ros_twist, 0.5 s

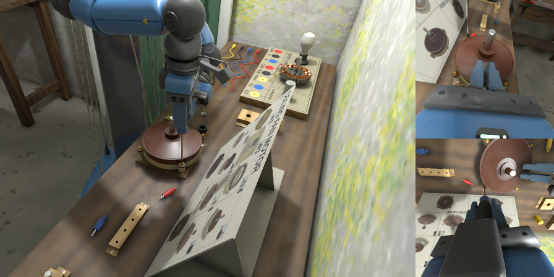R 496 42 991, 0 0 -100, -84 54 0, 30. L 371 86 883, 62 -61 -49, -70 -72 0, 13. Base. Camera 997 -141 1395, -68 34 -65, 39 92 8

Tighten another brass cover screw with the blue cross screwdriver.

right_twist: {linear: {x: 0.002, y: -0.001, z: 0.008}, angular: {x: 0.00, y: 0.00, z: 1.74}}
right_gripper: {position: 0.000}
left_twist: {linear: {x: 0.000, y: 0.000, z: 0.000}, angular: {x: 0.00, y: 0.00, z: 0.00}}
left_gripper: {position: 0.013}
cmd_vel: {linear: {x: 0.000, y: 0.000}, angular: {z: 0.000}}
